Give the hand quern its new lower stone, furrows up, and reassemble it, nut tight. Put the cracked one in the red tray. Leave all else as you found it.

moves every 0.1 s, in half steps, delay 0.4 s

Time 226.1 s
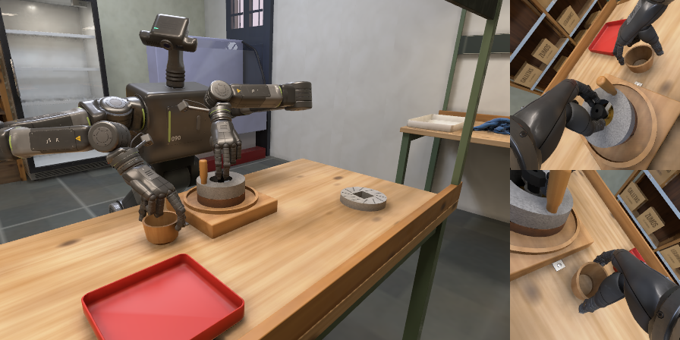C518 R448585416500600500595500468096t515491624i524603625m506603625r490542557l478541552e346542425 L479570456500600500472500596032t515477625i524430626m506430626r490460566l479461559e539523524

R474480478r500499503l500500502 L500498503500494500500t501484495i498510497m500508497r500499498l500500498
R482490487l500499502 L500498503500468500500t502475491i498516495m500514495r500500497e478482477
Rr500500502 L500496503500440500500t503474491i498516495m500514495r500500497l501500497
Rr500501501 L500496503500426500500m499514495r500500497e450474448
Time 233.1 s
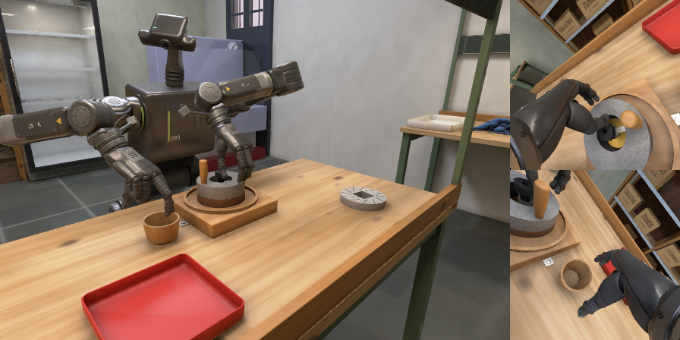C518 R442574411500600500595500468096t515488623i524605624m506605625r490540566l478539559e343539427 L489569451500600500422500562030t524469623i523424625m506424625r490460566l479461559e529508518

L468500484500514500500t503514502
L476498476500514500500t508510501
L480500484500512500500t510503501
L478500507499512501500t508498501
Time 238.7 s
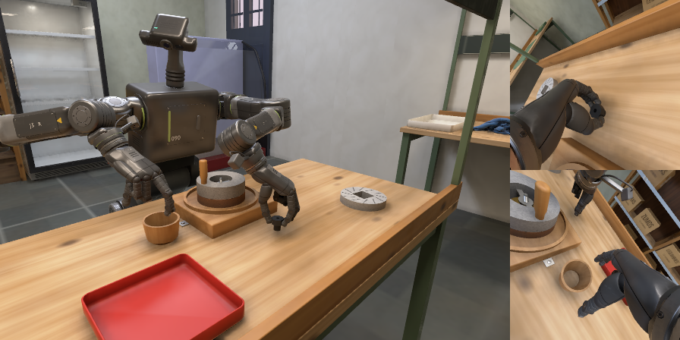C518 R442574411500600500595500468096t515488623i524605624m506605625r490540566l478539559e343539428 L517590424500600500401500514023t516472624i524435625m506434626r490457556l478458551e519536503

L500498503t501492498i499504499m500504498
L500500503t500499500i500501500m500501500
Lt500501500i500499500m500499500
Lt500501500i500498500m500498500
Lt500501500i500497500m500497500
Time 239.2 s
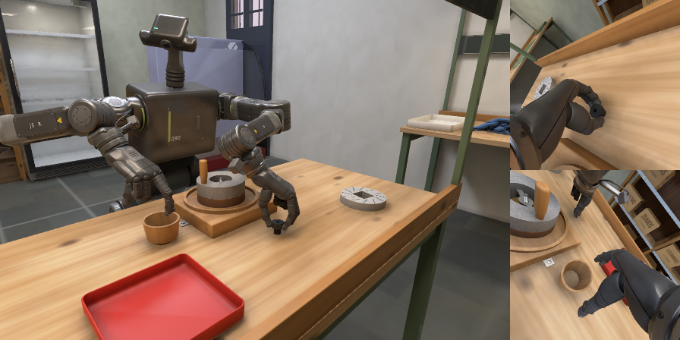C518 R442574411500600500595500468096t515488623i524605624m506605625r490540566l478539559e343539428 L517592424500600499401500514023t516472624i524435625m506434626r490457556l478458551e519536503

L500496503t500502500i500497500m500497500
L500482503t500506500i500493500m500494500r500500503l501502502
L499466504r500501503l501502503
L496454504500502500500r500502507l501502506
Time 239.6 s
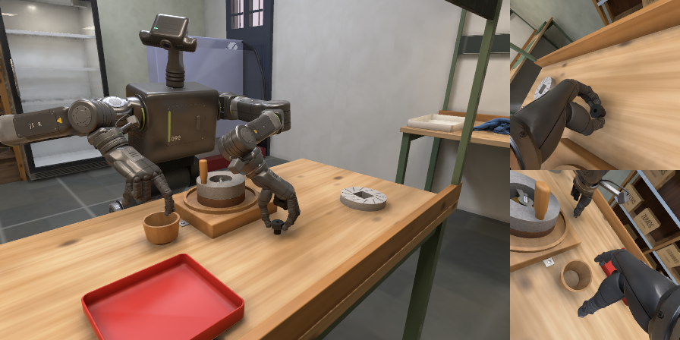C518 R442574411500600500595500468096t515488623i524605624m506605625r490540566l478539559e343539428 L517592424500600499401500514027t516475624i524433625m507432625r490457556l478458551e519537503

L492448509501506501500r500501504
L482446516503512506500
L473444524505518507500r500500502l500500502
L460446534505526510500l500500502e522468520
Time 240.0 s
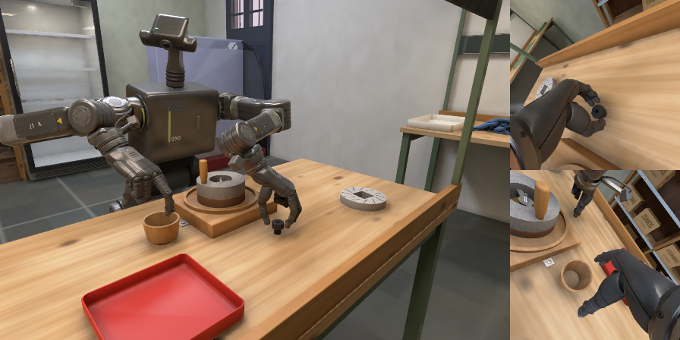C518 R442574411500600500595500468096t515488623i524605624m506605625r490540566l478539559e343539428 L517588424500600499401500515038t516480624i524426625m507426626r490458559l479460554e519534503

L451450542506532511500t499502500i499498500m500498500r500500502e527468527
L445456545506536514500t499504500i499497500m500497500r500500502
L442462545506536514500
L445468545508536512500t500502500i500498500r500501501
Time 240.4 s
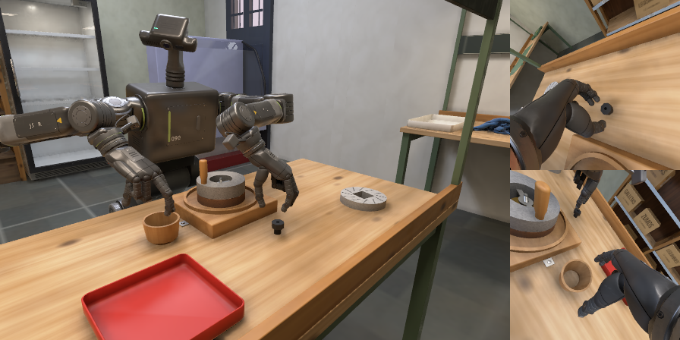C518 R442574411500600500595500468096t515488623i524605624m506605625r490540566l478539559e343539428 L512577427496600502403496525040t516481624i524426625m507426626r490459563l479461558e523528506

L447472543508534512500r500501501
L448478542508532512500
L451482539506530514500e509488511
L462492530506526511500e508478512
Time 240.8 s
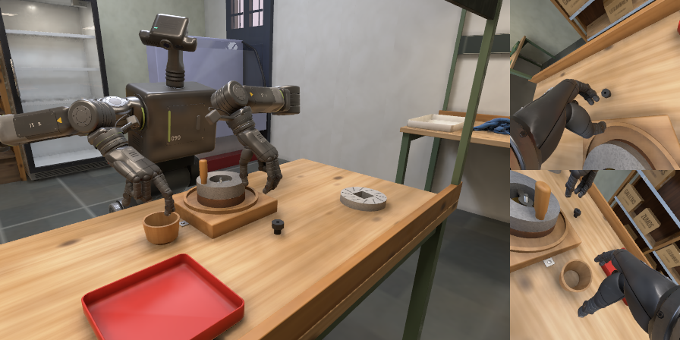C518 R442574411500600500595500468096t515488623i524605624m506605625r490540566l478539559e343539428 L501568436489599508413486548046t515484624i523423625m507423626r490459565l479461559e528524512

L477498522505518507500e505480510
L488500513
L495498506
hold
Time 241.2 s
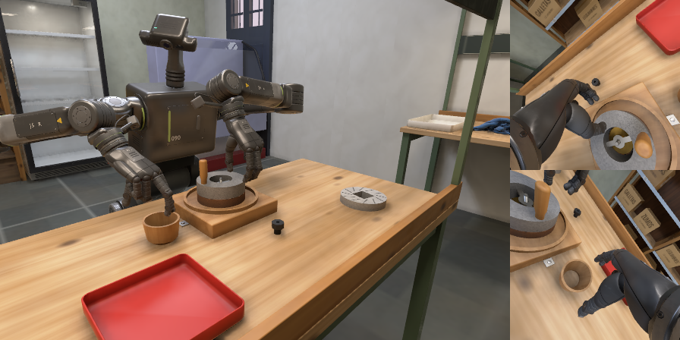C518 R442574411500600500595500468096t515488623i524605624m506605625r490540566l478539559e343539428 L490564445483597516428477565047t515484624i523422625m507423626r490460566l479461559e531522514

hold
hold
L500514503500502500500
L500530500500504500500
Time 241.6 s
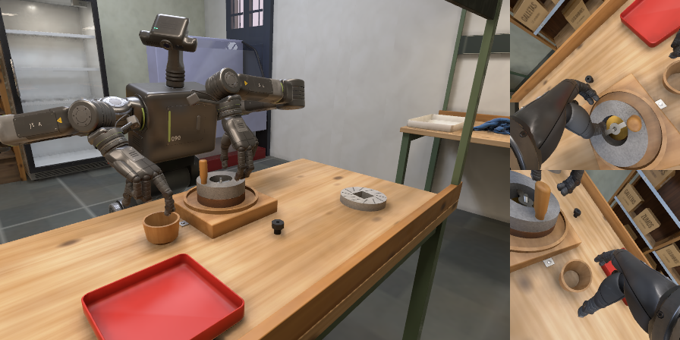C518 R442574411500600500595500468096t515488623i524605624m506605625r490540566l478539559e343539428 L487565447482597518432474569047t515484624i523422625m507423626r490460566l479461559e531521515

L500540500
L500538500499502501500t500497500i500503500m500503500
L499536501t500495500i500505500m500506500
L500528503t500495500i500505500
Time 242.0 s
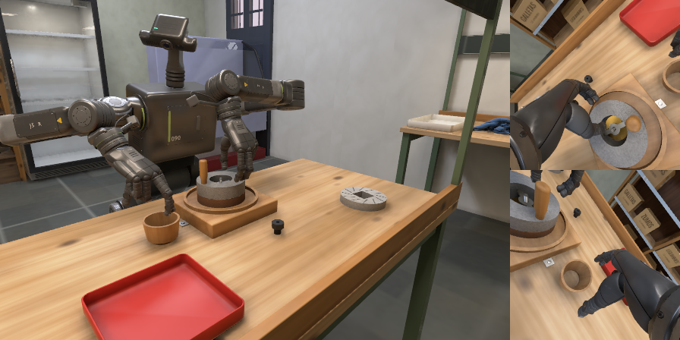C518 R442574411500600500595500468096t515488623i524605624m506605625r490540566l478539559e343539428 L487568446482597519433474569047t515484624i523422625m507423626r490460566l479461559e531523515

L500516503t500495500i500505500m500506500
Lt500496500i500505500m500501500
Lt500496500i500505500
Lt500499500i500501500m500502500
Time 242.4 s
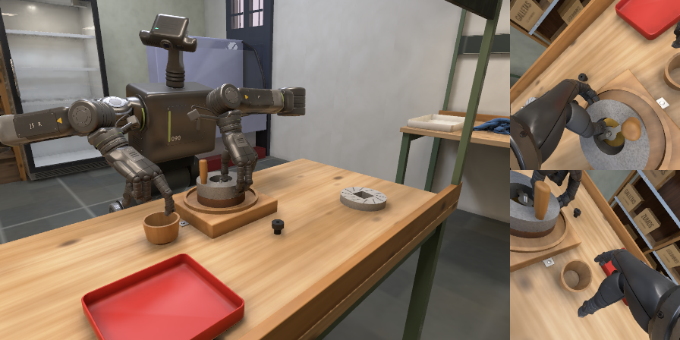C518 R442574411500600500595500468096t515488623i524605624m506605625r490540566l478539559e343539428 L487576446482596519434474570038t515480624i523427625m507427626r490460566l479461559e532527515

Lt501486496i499507498m499509497r500500499l500500499
Lt503472491i498514496m499516494r500500497l500500497
Lt504462485i498520494m499520492l501500497
Lt504464485r500500497
Lt504463485i498520494m499521492r500500497l501499498
Lt504464485l501499498
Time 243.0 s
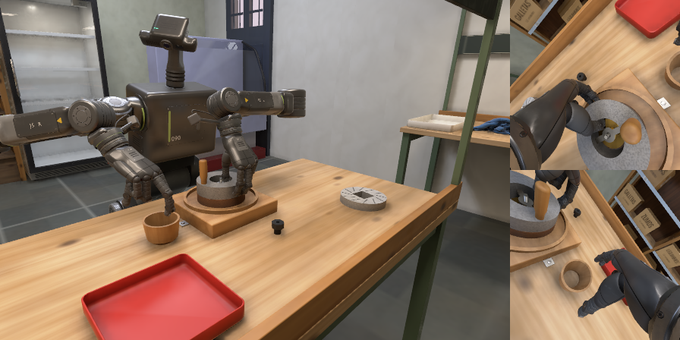C518 R442574411500600500595500468096t515488623i524605624m506605625r490540566l478539559e343539428 L487576446482597519434474570031t515476624i523430625m506430625r490460565l479461559e532528515

Lr500500497l500500498
Rt500502501i500494501m500497500 L500496503r500500497l500500498
Rt500508501i500488501m500492500 L500490503503500503500
Rt500512501i500486501m500488500 L500482503504500504500r500499498l500499498
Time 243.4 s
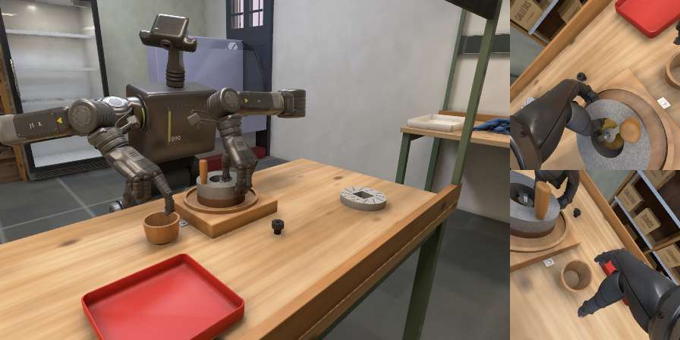C518 R442574411500600500595500468096t515488623i524605624m506605625r490540566l478539559e343539428 L487577446482597518434474570029t515475624i524431625m506430625r490460561l479460555e532528515

Rt500513501i500488500m500488500 L501470501504500504500
Ri500489500m500488500 L500456500504500504500
Ri500489500m500488500 L500440503r499499499l500499499
Rt500502498i500489500m500488500 L503428506e494464503
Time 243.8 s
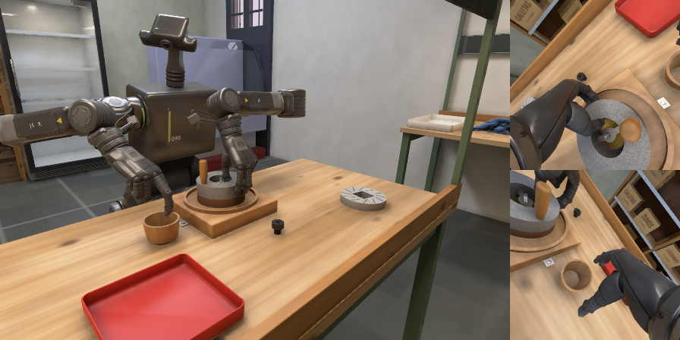C518 R442574411500600500595500468090t515492624i524595626m506600625r490540566l478539559e343539428 L487576446481596520434473570030t515475624i524431625m505430625r491460559l479460553e532528515

Rt500507499i500488500m500488500 L515434514502498504500e502468510
R502496504t500510500i500495500m500489500 L528450526502494504500r500499499e515480522
R508488512500498500500t500511500i500495500m500495500 L544474543503492503500e531492540
R516478521500496500500t500511500m500496500 L560488558503490503500e543498556
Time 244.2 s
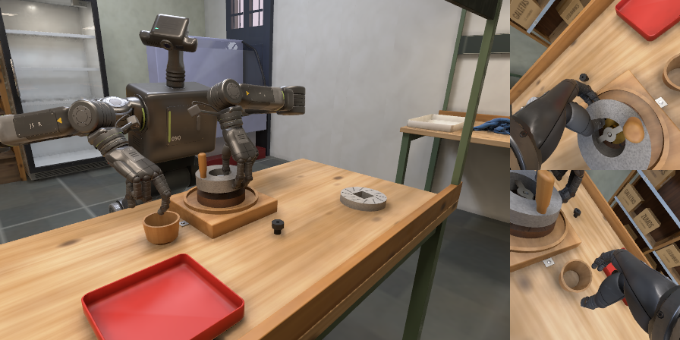C518 R442574411500600500595500468061t515504625i524579626m506582625r490540566l478539559e343539428 L487566446481596521434471570030t516475624i524431625m505430625r490459557l478459551e531523515

R530474538500494500500t500500499 L574504571503486503500e552510570
R542474555500492500500t500508499i499494499m500493499r500500499l501500499e543510471 L580516576503484503500t501463485m501520492r500499499e554520580
R557476571500490500500t500502500i500500499m500499500r499500500l501500500 L583528579503484503500e550526584
R563476582500490500500t500505500i500501500m500501500 L580534576501486501500e546526591
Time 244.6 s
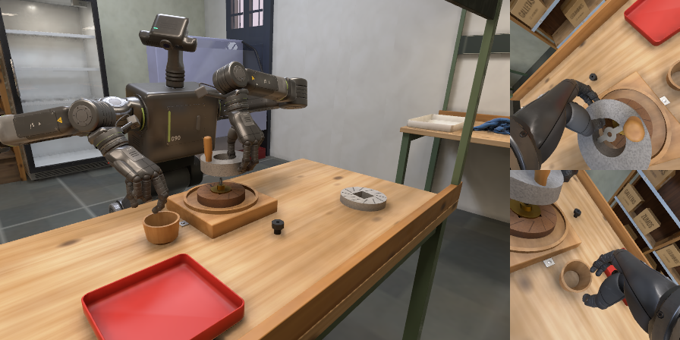C518 R443573412500600500595500469042t515515625i524572626m506573625r490540566l478539559e344539426 L494561452479596520431471567030t516476624i524431625m505431625r490458556l478458551e537520523

R566484588500488500500r500500501 L577544573503486503500e539532590
R569486588499488499500 L572548569503486503500e532534589
R569490588500488500500 L565554562503488503500e523536581
R567496586500488500500 L558558556503490503500e517536573
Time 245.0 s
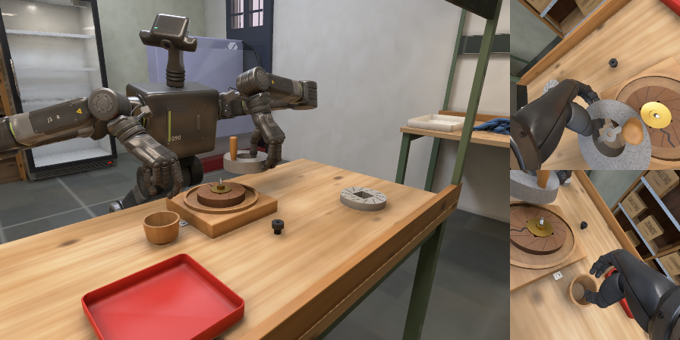C518 R455568426500600500597500476033t515521624i523570625m506569625r490540565l479539559e357543419 L513568469477596517424471558030t514475624i524431625m507430626r490457556l478458551e548525541

R563502582500488500500 L543554542501492501500t505463484e509530555
R555510573500488500500 L528550529501494501500e506526538
R539516552 L513538515e502520521
R523524532500496500500 L505528507e500516506
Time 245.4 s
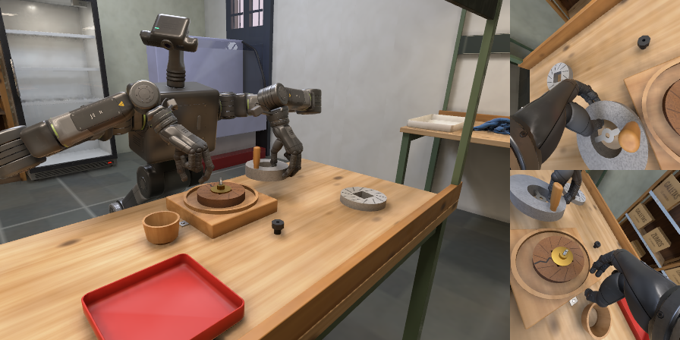C518 R469566444500600500599500484033t515522624i524571625m506571625r490540566l479539559e380545412 L527580482475596515419471551030t513475624i524432625m507430626r490457556l478458551e554533559

R509516517 L499516501500500500500t506463484e500510500
L497508500e500506497
L497502500e500502497
Le498498496
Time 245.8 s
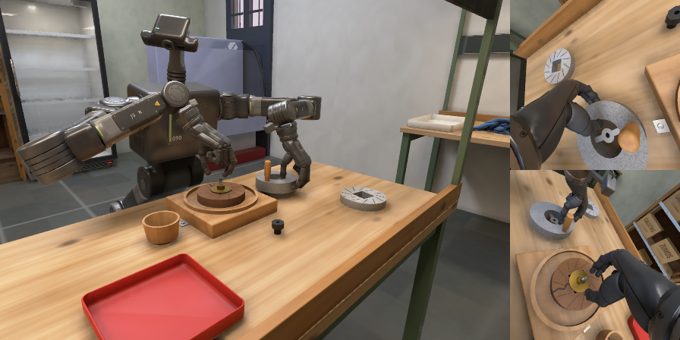C518 R478569454499600500599501489033t515522624i524571625m506571625r490540566l479539559e396548411 L531590486475596514418471549030t513475624i524432625m507430626r490457556l478458551e554538564

L499494501
hold
hold
hold
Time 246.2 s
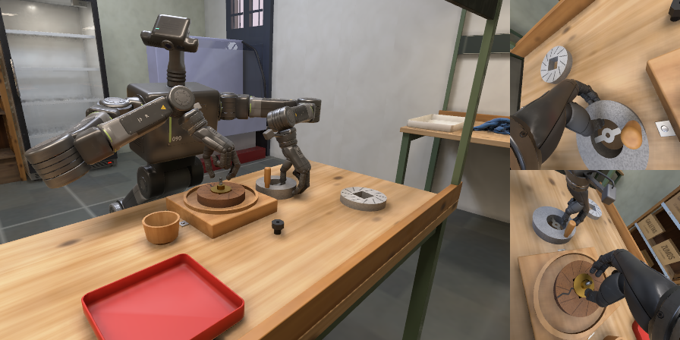C518 R479571456500600500600500490033t515522624i524571625m506571625r490540566l479539559e396548411 L531592486476596514417473549030t514475624i524431625m507430626r490457556l478458551e554539565

Lt506463484
R497498500
hold
R497498500
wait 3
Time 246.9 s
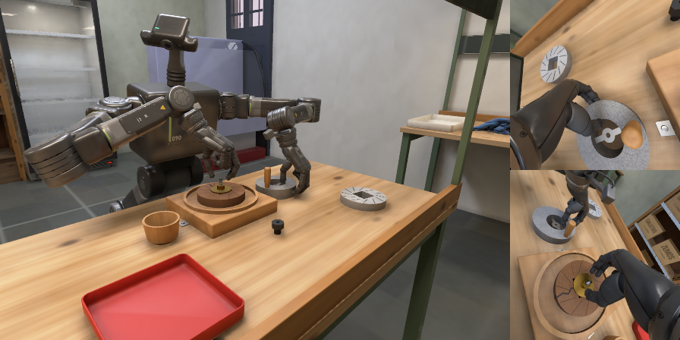C518 R479571455500600500600500490033t515522624i524571625m506571625r490540566l479539559e396548411 L531592486476596514417472549029t515475624i524431625m507430626r490457556l478458551e554539565

R499506501 L497500500500498500500t503480494i498510497m499511496
R499516501 L497502500t499500500i500501500m500501500
R497524500 L499502501501500501500t500501500i500499500m500499500
R497526500t500502500i500497500m500497500 Lt501501500i500498500m500498500
R499522501t500504500i500495500m500495500 Lt501500500i500497500m500497500
R499516501t500504500i500495500m500495500 L499496501t501501500i500497500m500497500
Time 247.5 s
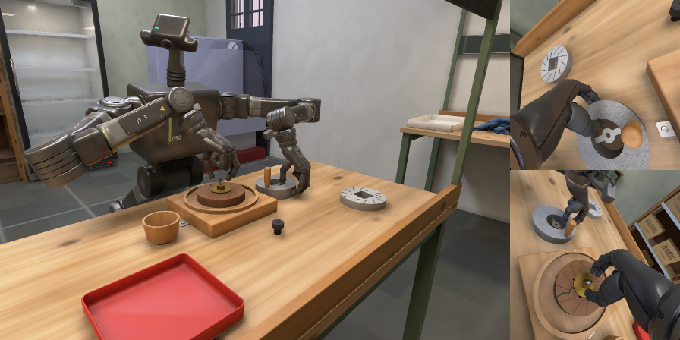C518 R479572455500600500600500490033t515522624i524571625m506571625r490540566l479539559e396549411 L531593486477596513417473549031t514477624i524431625m507430625r490457556l478458551e554539564

R499510501t500504500i500495500m500495500 L499482501t500508499i500492500m500492500r500501504l500500502
R499502501t500503500i500495500m500495500 L499466501i499494500m500495500l500501503
Rt499503500i500495500m500495500 L499452501t500504500i499497500r500502507l501502506
Rt499503500i500494500m500495500 L504448501
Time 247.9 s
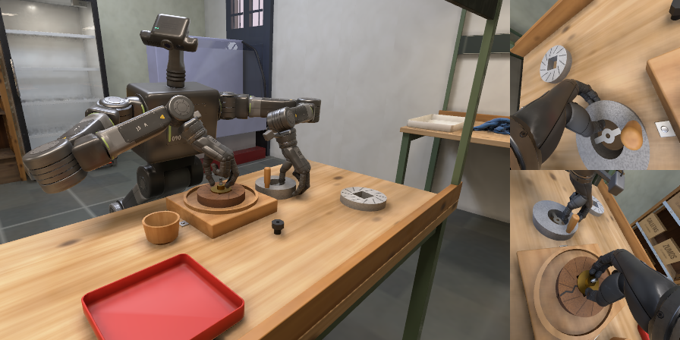C518 R478577455500600500600500490026t515526624i524566625m506566625r490540566l479539559e394552412 L531593486476596514417472549036t515479624i525428625m507427626r490457556l478458551e554539564

Rt500504501i500494500m500500499 L522454496499498499500t501498501r500500504l500500503
Rt500504500i500499499m500500499 L545464492500494497500r500500502l500500502
Rt500502499i499497499m500497499 L573474486498490496500t500499500r500500502l500500502e500484506
Rt501506498i499495498m500493499r500500498l500500499 L595480479498488493500i500499500m499500500
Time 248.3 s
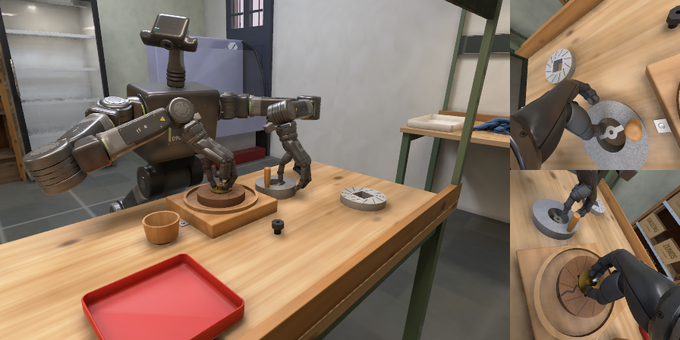C518 R479578455500600500600500490017t515529624i524561626m506562626r490540566l479539559e394553412 L532584486476596514417472549048t515485624i524423625m507422626r490459563l479460557e554536564

Rt501509497i499492498m499492498r500500497l500500497 L608488477497488492500r500500501
Rt501511497m499492497l501500497 L612494476497486492500l500501501
R497488500r500500497 L611500477497486492500
R496478502r500500497l501501497 L614502477497486492500e498500479
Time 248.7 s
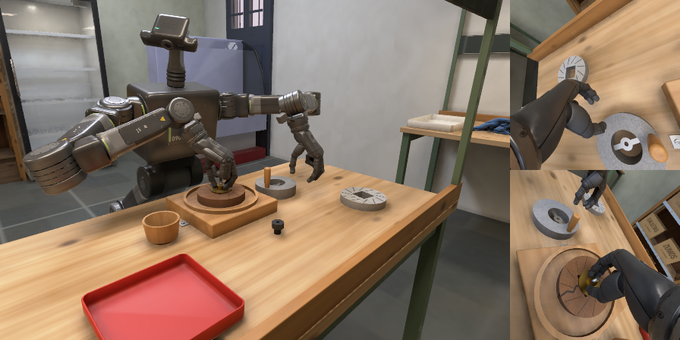C518 R479578455500600500600500490015t515531624i524560626m507562626r490540566l479539559e394553412 L545579483478597512414475544046t515484624i524423625m507422626r490459565l479460559e554533565

R497460500 L614504477495486490500e497500473
R497446500r500500497l500500498 L611506477495486490500e496504466
R500440497r500500497l500500498 L605512477495486490500e494508459
R502446491 L593516479497488492500
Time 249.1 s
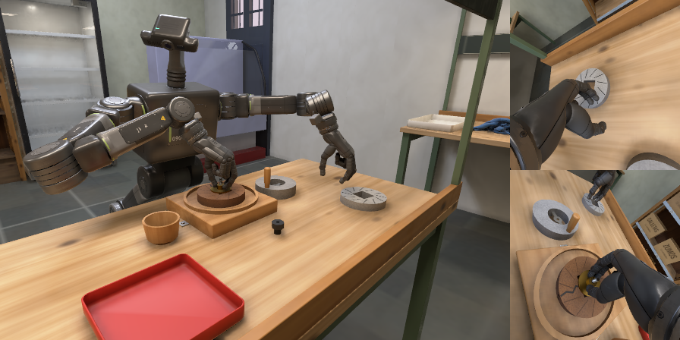C518 R479576455500600500600500490014t515531624i524559626m506561626r490540562l479539556e395552412 L569579478481598508409480535047t515484624i524422625m506422626r490459566l478461560e554533562

R513458474500504500500 L572518484498492493500
R525474455500506500500r499501498l500501499 L548520490498494496500
R537490436501510499500e499496499 L524512495
R545506422500512497500
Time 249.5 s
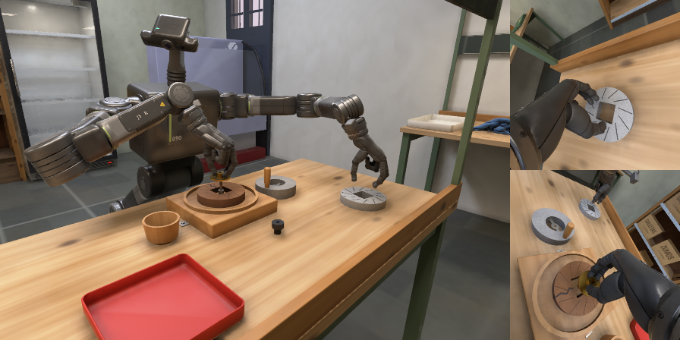C518 R479566455500600500600500490014t515531624i524559626m506560626r491540558l479540553e397546411 L592582473486599504405485527047t515484624i524422625m506422626r490459566l478461560e553534554

R550522413499514499500t500511496r500502499l500501499
R553534407500514500500
R554542409500514500500 L499498501499500499500
R552548412499514499500
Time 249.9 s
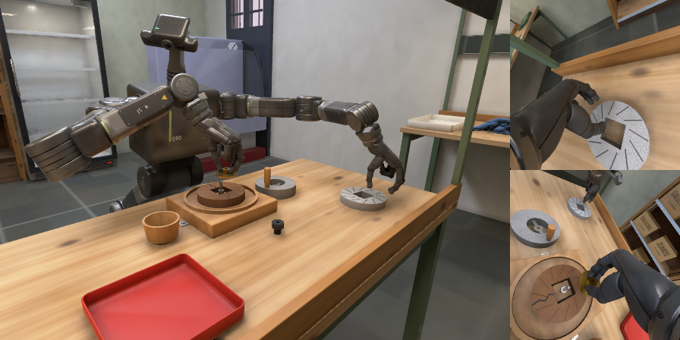C518 R486564442500600500599500484014t515531624i524559626m506560626r490541557l479541552e398545411 L598585471487599503404487524047t515484624i524422625m506422626r490459566l478461560e552536551

R549552414499512499500
R546556417499512499500e526518507
R541562426499512499500
R536562440499510499500
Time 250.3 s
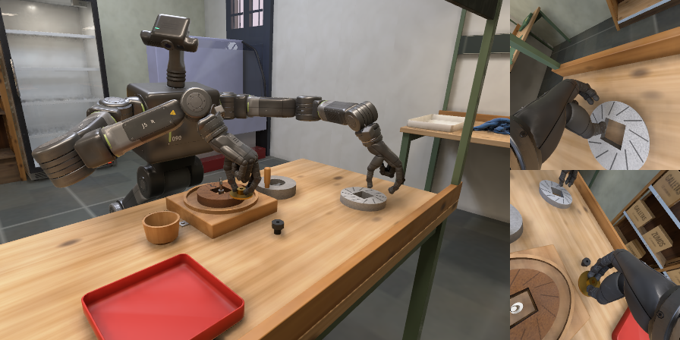C518 R498572423499600501597501474014t515531624i524558626m506560626r490542556l478542551e401549412 L598585471488599503404488525047t515484624i524422625m506422626r490459566l478461560e552536551

R524556462499506499500
R513546480
R504534493
R500520500
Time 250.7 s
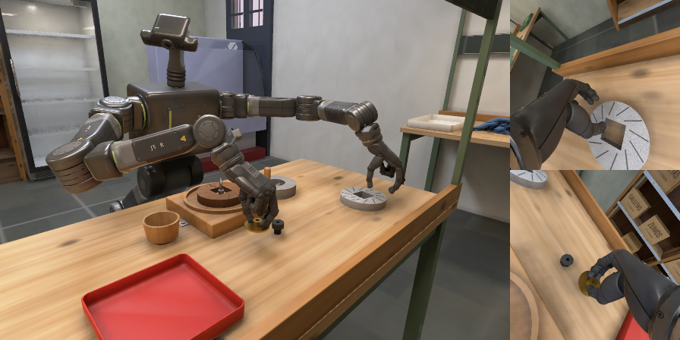C518 R506585407499600501594501466014t515531624i524558626m506560626r490542556l478542551e407553413 L598585471488599503404488524047t515484624i524422625m506422626r490459566l478461560e552536551

R499510501499502499500
hold
hold
hold
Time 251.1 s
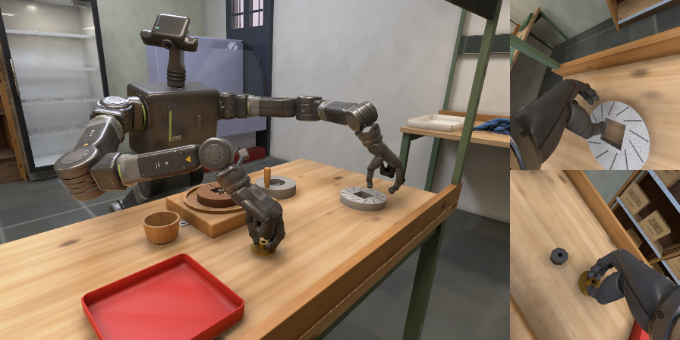C518 R508593404500600500594500466014t515531624i524558626m506560626r490542556l478542551e408557415 L598585471488599503404488525047t515484624i524422625m506422626r490459566l478461560e552536551

hold
L497498500
L497498497
hold
hold
